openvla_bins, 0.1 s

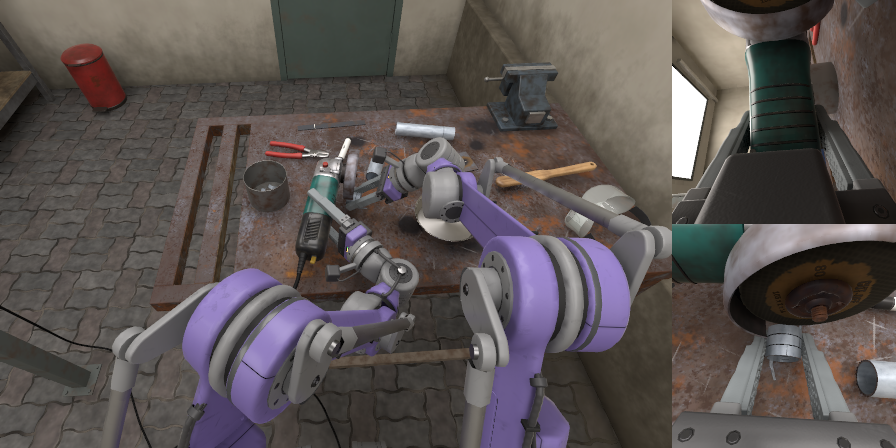R 43 -60 847, -66 25 70, 28 -79 54, 35. L -46 -39 747, -65 -62 44, -4 60 80, 60. Camera 665, 0 -60 -80

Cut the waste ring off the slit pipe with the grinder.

128 128 128 128 128 128 81 127 127 126 128 128 128 160
